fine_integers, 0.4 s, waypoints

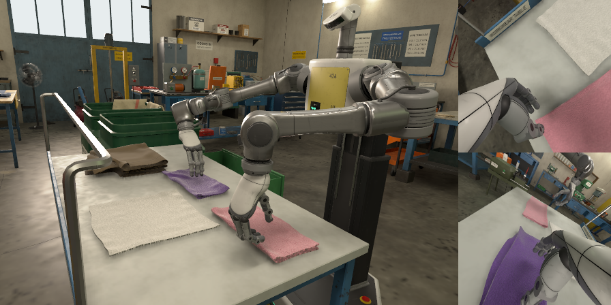R 640 -94 865, -5 -3 -100, 4 100 -4, 89, tips 10 -2 134, 25 103 135, 7 104 135, -12 104 132. L 647 428 893, -59 -10 -80, -79 -13 60, 31, tips 15 -27 134, 25 -74 135, 7 -74 135, -11 -75 131. Base. Camera 983 970 1236, -40 -88 -26, -91 40 4
63975,-9417,86526,-689,-30872,559,8912,1001,-182,13392,2512,10345,13545,667,10355,13549,-1160,10411,13180,64739,42753,89257,19791,-16703,-5591,3094,1469,-2722,13445,2475,-7427,13545,667,-7444,13521,-1120,-7520,13127,0,0,0

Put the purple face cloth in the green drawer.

63617,-9565,84454,1927,-31344,-269,8867,967,-165,13392,2518,10365,13543,663,10375,13549,-1156,10430,13178,64739,42761,89254,19787,-16704,-5590,3063,1488,-2763,13466,2473,-7440,13529,666,-7441,13515,-1123,-7526,13125,0,-23,-4
